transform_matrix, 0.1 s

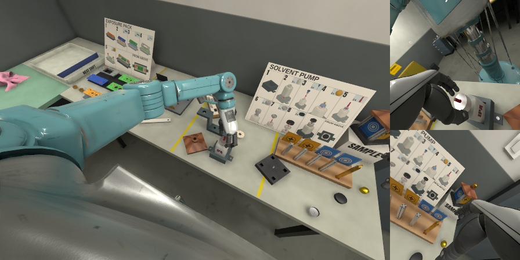R 553 -401 203, 0 0 -100, 98 -17 0, 96, tips 15 -12 123, 24 105 124, 6 106 125. L 463 99 134, 0 -1 -100, 64 77 0, 47, tips 15 -16 125, 24 -78 126, 6 -78 125. Base. Camera 97 35 677, 51 29 -81, 49 -87 0
right matrix: 0.174 0.985 -0.002 0.553 0.985 -0.174 -0.001 -0.401 -0.001 -0.002 -1.000 0.203; gripper: 0.096; thumb: 0.015 -0.012 0.123; index: 0.024 0.105 0.124; middle: 0.006 0.106 0.125
left matrix: -0.767 0.642 0.001 0.463 0.642 0.767 -0.006 0.099 -0.004 -0.004 -1.000 0.134; gripper: 0.047; thumb: 0.015 -0.016 0.125; index: 0.024 -0.078 0.126; middle: 0.006 -0.078 0.125
base: 0.000 0.000 0.000

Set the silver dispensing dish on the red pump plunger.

right index: 0.024 0.106 0.124
left matrix: -0.786 0.618 0.000 0.463 0.618 0.786 -0.006 0.099 -0.004 -0.005 -1.000 0.152
